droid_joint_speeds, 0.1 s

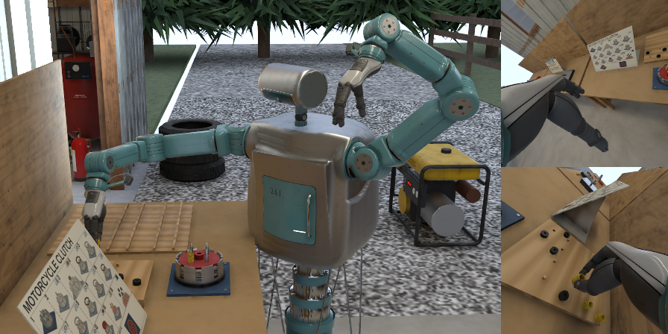R joints 88 55 -74 78 90 -59 -12, 617 -323 110, 1 0 -100, 84 54 0, 3, tips 15 35 125, 15 61 126, 7 45 63. L joints 22 130 42 101 -52 93 -145, 325 306 496, 0 0 -100, -100 0 0, 96, tips 15 12 123, 21 -106 124, 4 -106 125. Torso joints 275. Base. Camera 1563 1000 776, -75 -60 -28, -63 78 0

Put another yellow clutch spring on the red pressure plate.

[0.04, 0.04, -0.04, 0.83, -0.45, -0.07, 0.94, 1.00, 0.000, 0.000, 0.000, 0.000, 0.000, 0.000, 0.000, 0.000, 0.000, 0.00, 0.00, 0.00, 0.00, 0.00, 0.00, 0.00, 0.00, 0.000, 0.000, 0.000, 0.000, 0.000, 0.000, 0.000, 0.000, 0.000, 0.000, 0.000, 0.000, 0.00]
